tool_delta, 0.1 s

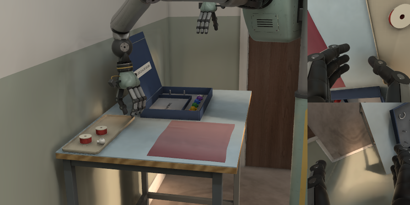R 274 236 2123, 0 100 0, -58 0 -81, 126, tips 0 -75 145, 23 74 147, 0 74 147, -23 74 147. L -102 450 1459, 9 99 -12, -79 14 60, 36, tips 0 28 145, 23 -26 146, 0 -26 146, -23 -26 146. Base. Camera 535, -1 28 96, 100 4 0

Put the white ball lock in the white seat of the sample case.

R500500500i500500500m500500500r500500500 L564502512502502532501t500500500i500500500m500500500r500500500 B500500500
